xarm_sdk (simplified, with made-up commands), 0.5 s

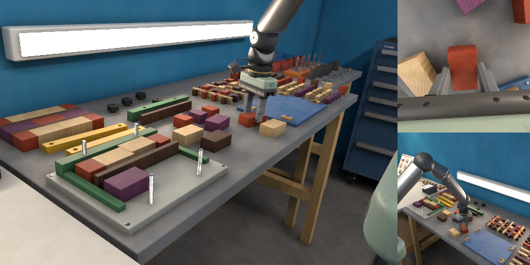R 524 -179 28, 0 0 -100, 93 -36 0, 43. Base. Camera 100 683 351, 54 -75 -38, -79 -60 7
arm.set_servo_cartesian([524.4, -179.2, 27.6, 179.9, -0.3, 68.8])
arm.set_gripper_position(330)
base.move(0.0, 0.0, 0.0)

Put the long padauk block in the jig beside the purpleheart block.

arm.set_servo_cartesian([523.1, -158.5, 62.2, 179.9, -0.3, 69.8])
arm.set_gripper_position(253)
